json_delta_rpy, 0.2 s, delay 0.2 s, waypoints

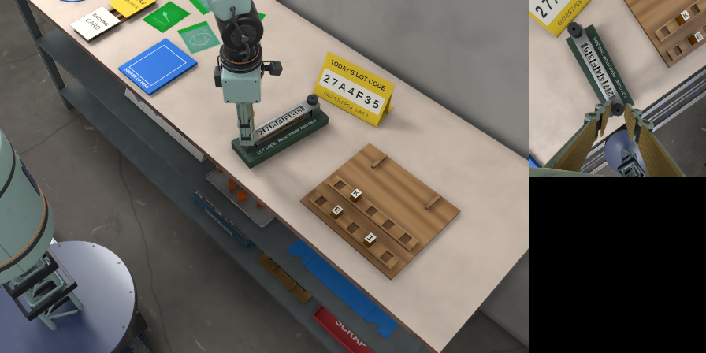R 604 -292 918, 0 0 -100, -68 -73 0, 35. Base. Camera 67 -990 1986, 37 44 -82, 74 -67 -3

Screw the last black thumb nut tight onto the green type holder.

{"arm": {"position": {"x": 0.2, "y": -0.2, "z": -0.4}, "rotation": {"roll": 0.0, "pitch": 0.0, "yaw": -0.2}, "grip": 0.12}, "base": {"forward": 0.2, "left": 0.4, "turn_left": 0.0}}
